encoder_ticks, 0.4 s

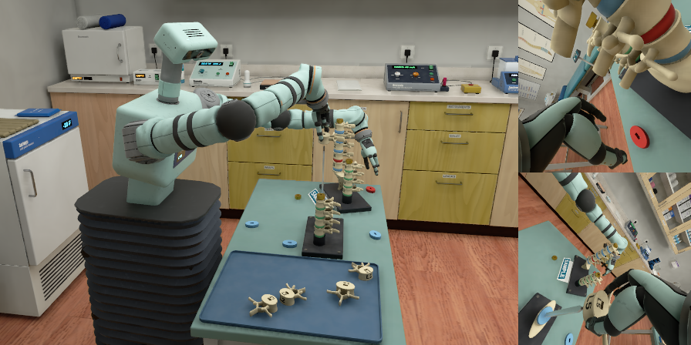R joints 113 47 -71 89 124 -71 7, 543 26 315, 17 -4 -98, 21 98 -1, 26, tips 13 13 104, 13 65 105, 6 38 52. L joints 68 50 -29 42 112 -80 -52, 691 378 86, 21 11 -97, -47 88 -1, 36, tips 13 -6 105, 12 -72 105, 5 -37 62. Torso joints 181. Base. Camera 666 -1331 724, -21 91 -36, 97 22 -1
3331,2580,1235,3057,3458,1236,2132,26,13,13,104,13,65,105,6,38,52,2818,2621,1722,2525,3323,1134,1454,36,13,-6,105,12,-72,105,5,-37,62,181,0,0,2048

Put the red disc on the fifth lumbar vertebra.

3326,2575,1233,3064,3442,1247,2139,11,14,31,101,15,47,101,6,38,52,2802,2586,1730,2473,3304,1173,1388,37,13,-5,105,13,-73,105,5,-37,62,181,0,0,2048
